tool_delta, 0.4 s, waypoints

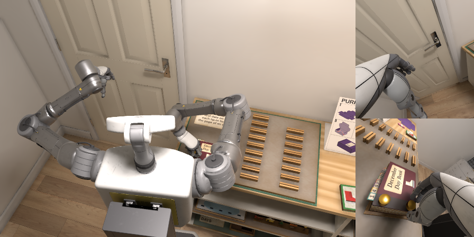R -13 1428 928, -1 100 0, 80 1 -60, 30, tips 15 28 134, 25 74 135, 6 74 135, -11 43 71. L -413 1126 1128, 0 100 0, -15 0 -99, 104, tips 9 10 133, 25 -112 135, 7 -113 135, -11 -113 131. Base. Camera 1523, -5 78 63, 100 6 0

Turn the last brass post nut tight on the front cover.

R500503500498501393501t500499500m500500500r500500500 L500500500 B500500500
